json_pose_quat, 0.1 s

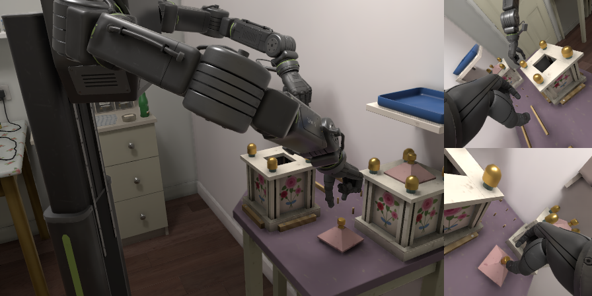R 536 -107 110, -1 0 -100, 76 65 -1, 19, tips 13 17 104, 13 61 105, 6 36 62, -8 34 55, -18 33 50. L 469 179 221, 0 0 -100, -42 91 0, 19, tips 13 -17 104, 13 -62 105, 5 -36 62, -8 -34 56, -18 -33 50. Base. Camera 352 -877 555, -8 92 -37, 100 6 -6
{"right": {"position": [0.536, -0.107, 0.110], "rotation": [0.003, -0.418, -0.908, 0.002], "gripper": 0.019, "thumb": [0.013, 0.017, 0.104], "index": [0.013, 0.061, 0.105], "middle": [0.006, 0.036, 0.062], "ring": [-0.008, 0.034, 0.055], "little": [-0.018, 0.033, 0.050]}, "left": {"position": [0.469, 0.179, 0.221], "rotation": [0.002, -0.214, 0.977, 0.000], "gripper": 0.019, "thumb": [0.013, -0.017, 0.104], "index": [0.013, -0.062, 0.105], "middle": [0.005, -0.036, 0.062], "ring": [-0.008, -0.034, 0.056], "little": [-0.018, -0.033, 0.050]}, "base": [0.000, 0.000, 0.000]}

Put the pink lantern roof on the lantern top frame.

{"right": {"position": [0.546, -0.112, 0.088], "rotation": [-0.001, -0.442, -0.897, 0.000], "little": [-0.017, 0.033, 0.050]}, "left": {"position": [0.469, 0.180, 0.221], "rotation": [0.002, -0.214, 0.977, 0.001], "gripper": 0.020, "thumb": [0.014, -0.017, 0.104], "index": [0.013, -0.061, 0.105], "ring": [-0.008, -0.034, 0.055], "little": [-0.017, -0.033, 0.050]}}
